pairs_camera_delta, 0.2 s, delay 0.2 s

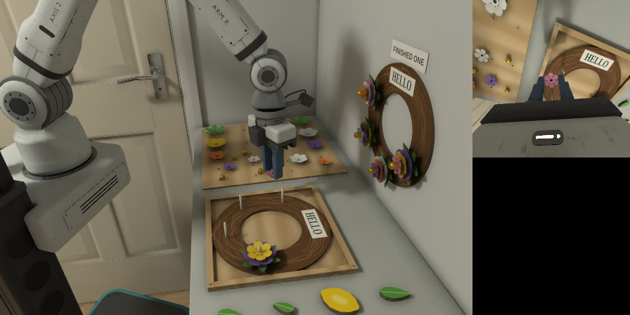R 81 27 787, 9 86 49, 50 39 -77, 28. Base. Camera 499, -8 -87 -50

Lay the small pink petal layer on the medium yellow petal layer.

position x=-16 y=+49 z=-83 rotation rx=+0.9 ry=+11.1 rz=+6.8 grip=-1 | base forward=+0 left=+0 turn_left=+0.0
